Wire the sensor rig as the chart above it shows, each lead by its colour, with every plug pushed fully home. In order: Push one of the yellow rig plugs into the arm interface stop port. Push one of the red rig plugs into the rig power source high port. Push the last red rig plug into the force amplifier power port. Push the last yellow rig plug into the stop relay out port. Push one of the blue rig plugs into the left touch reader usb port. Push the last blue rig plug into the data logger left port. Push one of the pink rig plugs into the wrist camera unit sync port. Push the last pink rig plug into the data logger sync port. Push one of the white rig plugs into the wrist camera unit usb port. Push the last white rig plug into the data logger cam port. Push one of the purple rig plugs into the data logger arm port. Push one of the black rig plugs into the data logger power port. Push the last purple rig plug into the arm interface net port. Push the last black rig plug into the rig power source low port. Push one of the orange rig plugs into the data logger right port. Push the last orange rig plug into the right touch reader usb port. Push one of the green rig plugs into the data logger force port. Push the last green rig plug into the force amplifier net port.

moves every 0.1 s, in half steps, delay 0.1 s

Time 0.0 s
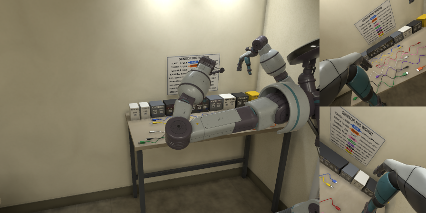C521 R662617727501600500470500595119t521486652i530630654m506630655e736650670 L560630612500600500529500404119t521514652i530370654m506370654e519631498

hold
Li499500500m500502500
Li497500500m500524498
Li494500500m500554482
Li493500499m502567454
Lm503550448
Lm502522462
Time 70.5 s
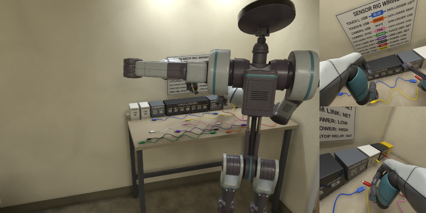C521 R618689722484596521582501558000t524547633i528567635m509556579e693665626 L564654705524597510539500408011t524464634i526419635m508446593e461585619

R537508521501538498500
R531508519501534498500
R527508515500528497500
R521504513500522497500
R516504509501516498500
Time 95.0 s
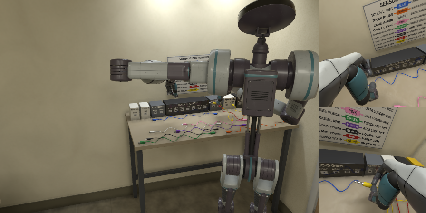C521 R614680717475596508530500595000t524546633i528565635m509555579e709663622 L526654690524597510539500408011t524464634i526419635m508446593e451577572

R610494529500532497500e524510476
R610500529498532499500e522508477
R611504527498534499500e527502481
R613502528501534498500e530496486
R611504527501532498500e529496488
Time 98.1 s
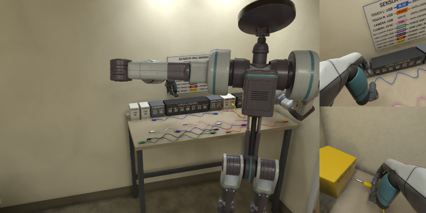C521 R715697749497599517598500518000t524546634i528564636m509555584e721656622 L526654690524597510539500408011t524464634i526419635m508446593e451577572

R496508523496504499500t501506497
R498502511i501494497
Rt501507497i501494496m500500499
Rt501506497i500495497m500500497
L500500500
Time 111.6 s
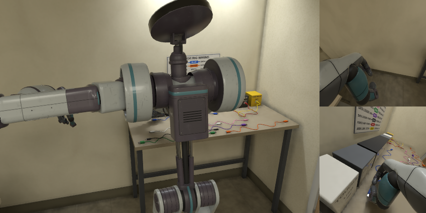C521 R488701707490597523593500537000t524545633i527571636m509554593e558649612 L374654574516597520578500438011t524464634i526419635m508446593e364577435

R500536521
R501526508e493500499
R500514500
hold
hold
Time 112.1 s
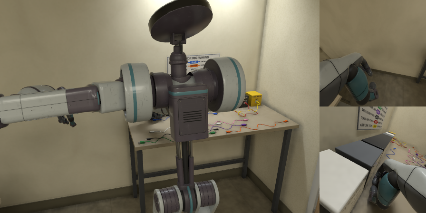C521 R487707711490597524593500537000t524545633i527571636m509554593e554648612 L374654574516597520578500438011t524464634i526419635m508446593e364577435

hold
hold
R500504500
R500508500
R500500500
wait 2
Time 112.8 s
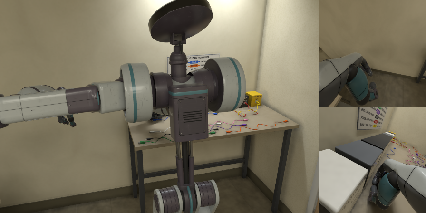C521 R487707711490597524593500537000t524546633i527571636m509554593e554648612 L374654574516597520578500438011t524464634i526419635m508446593e364577435

hold
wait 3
R499500502t500499501
R498498499
R501498490t500499500
R504500483
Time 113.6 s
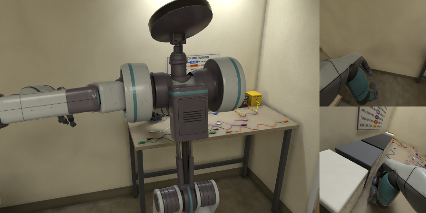C521 R487707711490597524593500537000t524545634i527571636m509554593e554648612 L374654574516597520578500438011t524464634i526419635m508446593e364577435

R505502478
R507502477498500499500
R505500478t500501500
R504500480
R505502478
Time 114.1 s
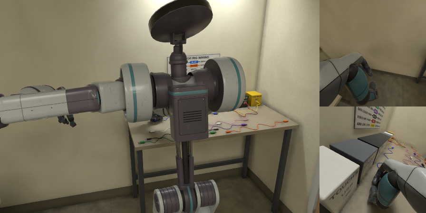C521 R489707705491597524593500537000t524545633i527571636m509554593e558651610 L374654574516597520578500438011t524464634i526419635m508446593e364577435

R505502475
R504500477
R504498480
R502496489
R501492498
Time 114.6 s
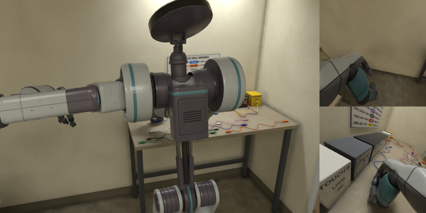C521 R490707700491597524593500537000t524546633i527571636m509554593e562654608 L374654574516597520578500438011t524464634i526419635m508446593e364577435

R499486502
R500482500
R501480496e508492507
R501478496e509492508
R500486497e506494505
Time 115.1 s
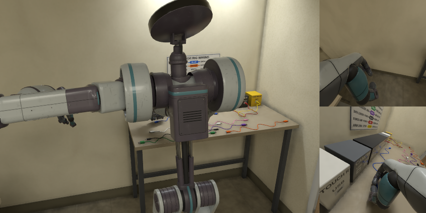C521 R490702699491597524593500537000t524546633i527571636m509554593e563654609 L374654574516597520578500438011t524464634i526419635m508446593e364577435

Re502498501
hold
hold
R501486498500498500500t500498500i500502500
R503474497500494500500t500495500i499505500
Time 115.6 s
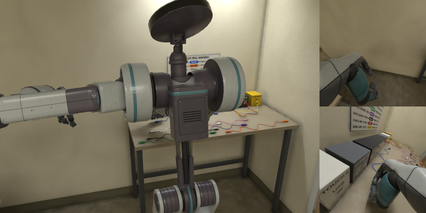C521 R490701699491597524593500537000t524546633i527571636m509554593e564653610 L374654574516597520578500438011t524464634i526419635m508446593e364577435

R507474495500484500500t500492500i499508499
R509488492500474500500t500492500i499507500
R512496489499466502500t500495500
R512498489499464502500i500502500
R515500489500462500500e571498498
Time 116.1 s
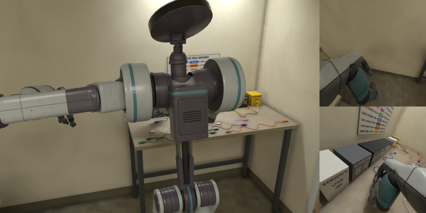C521 R492697697486597521583500555010t524537633i526579636m509554593e573653610 L374654574516597520578500438011t524464634i526419635m508446593e364577435

R513502488500460500500
R512500492500460503500
R511500496499462502500
R510502501499462502500
R509500505500460503500e558484500
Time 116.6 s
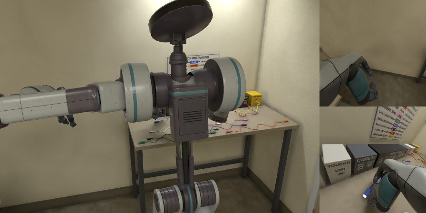C521 R495697695481597516560499580010t524536633i526580635m509554593e590653609 L374654574516597520578500438011t524464634i526419635m508446593e364577435

R510500503500460503500
R512498505500460503500
R510500503499462502500
R509500505499462502500
R507498504500462503500
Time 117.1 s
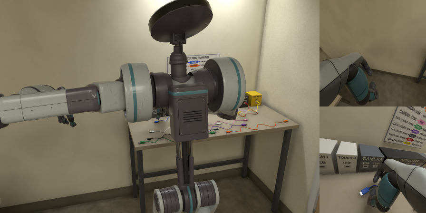C521 R497697696476597508528500596010t524536633i526580635m509554593e603649609 L374654574516597520578500438011t524464634i526419635m508446593e364577435

R510500503500460503500e545476499
R510502503500462503500e541474501
R512500505500464503500
R509500502499466502500
R507498501499470502500
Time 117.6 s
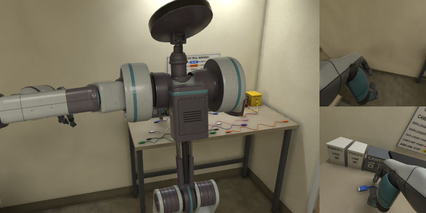C521 R499698696475597499495499600010t524536633i526580635m509554593e613643609 L374654574516597520578500438011t524464634i526419635m508446593e364577435

R504498501499478502500
R506502502499484502500
R503500503500490503500
hold
hold
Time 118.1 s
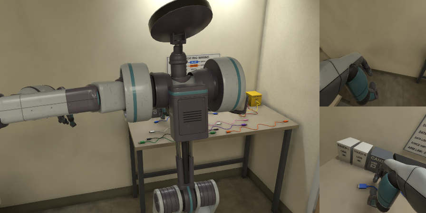C521 R500697696475597495479500598010t524536633i526580635m509554593e617640609 L374654574516597520578500438011t524464634i526419635m508446593e364577435

hold
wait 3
R497504500500494500500
R495506503498488499500
R490508505498482499500
R491510508500478500500
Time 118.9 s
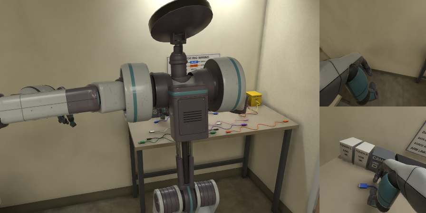C521 R499698696475597493473500596010t524536633i526580635m509554593e617640609 L374654574516597520578500438011t524464634i526419635m508446593e364577435

R489514506500474500500
R489516506500472500500
R486512507500472500500
R489512506502474501500e485488514
R492518506502480501500e487492510
